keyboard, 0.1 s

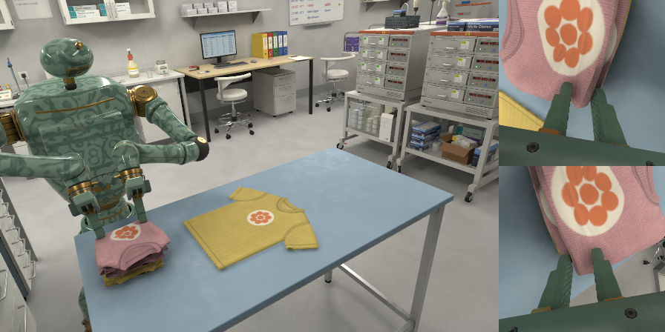R -462 546 754, 37 81 -45, 36 -57 -73, 23. L -360 545 815, 23 82 -53, -41 57 71, 23. Base. Camera 606, -3 43 90, 100 7 0

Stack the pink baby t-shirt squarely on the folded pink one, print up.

R> a1 r2 w1 z5 L> a1 r2 w2 z5
